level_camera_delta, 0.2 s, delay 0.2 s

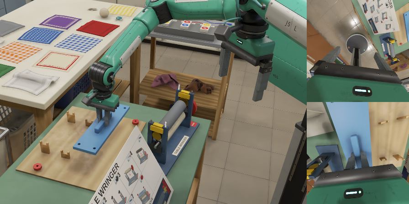R -153 818 1087, -1 100 0, -94 -1 33, 18. L 217 407 708, 0 100 0, -48 0 88, 110. Base. Camera 999, 2 55 83, 100 -4 0

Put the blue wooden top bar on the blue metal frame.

R576454563500505499483 L500500500500500500500 B500500500
